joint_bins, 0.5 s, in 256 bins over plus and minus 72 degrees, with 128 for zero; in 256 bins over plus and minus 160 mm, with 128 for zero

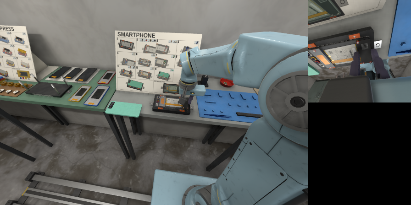R joints -25 5 -8 113 -20 74 -3, 419 115 42, 0 -1 -100, 0 -100 1, 25. Torso joints 257. Base. Head 8 46. Camera 20 196 426, 69 10 -72, 14 -99 0

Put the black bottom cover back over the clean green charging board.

128 128 128 128 128 127 128 80 128 128 128 128 128 128
